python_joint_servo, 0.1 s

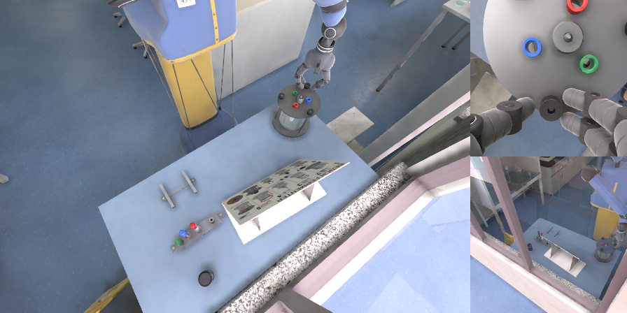R joints 122 -14 -121 103 -45 23 -7, 563 288 194, -1 0 -100, -82 -57 0, 30, tips 0 -27 176, 15 26 178, -15 26 178. Torso joints 794. Base. Camera 962 -373 922, -35 24 -90, 55 83 0
arm.servo_j([2.135, -0.246, -2.109, 1.797, -0.794, 0.395, -0.124])
arm.gripper.move(0.030)
arm.move_thumb(0.000, -0.027, 0.176)
arm.move_index(0.015, 0.026, 0.178)
arm.move_middle(-0.015, 0.026, 0.178)
torso.move(0.794)
base.move(0.000, 0.000, 0.000)

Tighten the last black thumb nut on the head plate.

arm.servo_j([2.186, -0.276, -2.162, 1.804, -0.700, 0.423, -0.545])
arm.move_thumb(0.000, -0.028, 0.176)
arm.move_middle(-0.015, 0.025, 0.178)
